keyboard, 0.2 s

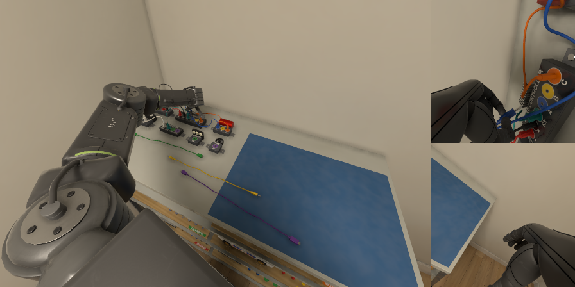R 510 312 -96, 0 100 0, 59 -1 81, 81, tips 13 -10 103, 18 89 104, 3 90 105, -11 90 102, -24 88 86. L -140 475 720, -62 72 31, -45 -1 -89, 0, tips 16 -29 90, 16 -45 92, 5 -38 53, -8 -36 47, -19 -35 42. Base. Head 37 46. Camera 563, 0 72 70, 100 0 0

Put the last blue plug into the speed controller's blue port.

L> f13 w1
